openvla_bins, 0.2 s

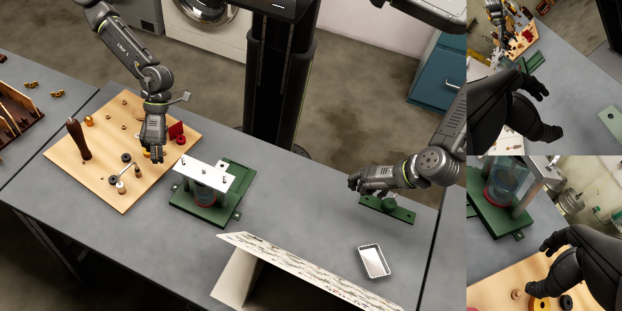R -198 -13 1135, -2 59 81, -12 80 -59, 50, tips 13 8 104, 20 70 105, 5 70 105, -8 34 56, -18 33 50. L 327 84 1002, -3 60 80, 91 35 -23, 50, tips 13 -8 105, 20 -70 105, 5 -71 105, -8 -34 56, -18 -33 50. Base. Camera 985, 2 -59 -81

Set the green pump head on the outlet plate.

128 128 128 128 128 128 159 128 128 128 128 128 128 128 128 128 128 128 128 128 128 128 157 127 138 128 144 151 156 128 128 128 128 128 128 128 128 128 128 128 128 128 128 128 128 128 128
